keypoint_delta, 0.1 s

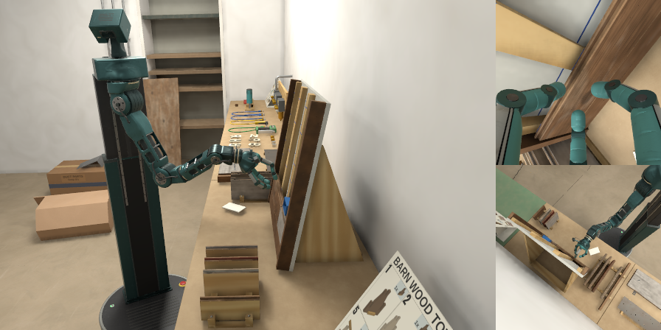R 74 571 1387, 69 72 -4, -72 69 0, 36, tips 0 -26 152, 23 13 153, -23 13 152. Base. Camera 1589, -1 34 94, 100 2 0

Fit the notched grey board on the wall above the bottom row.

R474487512493506514499499504t500499500i500500500m500500500 B500500500
